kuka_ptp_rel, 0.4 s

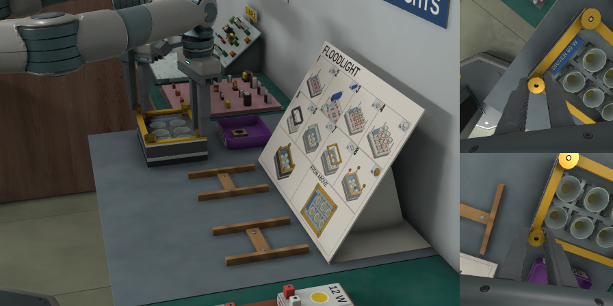R joints 94 -3 -93 64 -85 89 -156, 663 113 81, 0 -1 -100, -67 74 -1, 24. L joints 97 47 -94 128 -86 88 157, 477 204 82, 0 -1 -100, 97 -23 1, 24. Torso joints 648. Base. Camera 1112 -1188 657, -26 87 -42, 96 27 -2

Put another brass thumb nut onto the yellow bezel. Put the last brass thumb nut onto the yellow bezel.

R: PTP_REL {A1 -0.10, A2 -0.13, A3 -0.03, A4 -0.25, A5 -0.05, A6 -0.05, A7 -0.11}
R: GRIP(0.0)
L: PTP_REL {A1 -0.09, A2 0.00, A3 -0.01, A4 -0.01, A5 -0.08, A6 -0.02, A7 -0.01}
L: GRIP(0.0)
